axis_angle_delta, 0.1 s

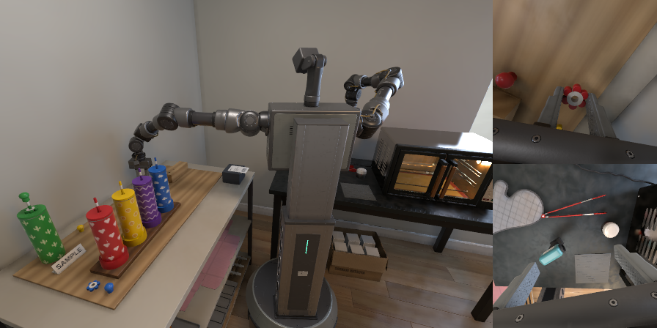R 564 -387 1114, 0 0 -100, 0 -100 0, 110. L 185 868 902, 0 0 -100, -5 100 0, 34. Base. Camera -942 248 1532, 90 2 -43, 3 -100 0

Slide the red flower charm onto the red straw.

right position: 0.0 0.0 0.0
left position: -3.2 0.9 1.4; rotation: 0.01 0.00 -1.00 6.8; gripper: 2.9
base: 0.0 0.0 0.0
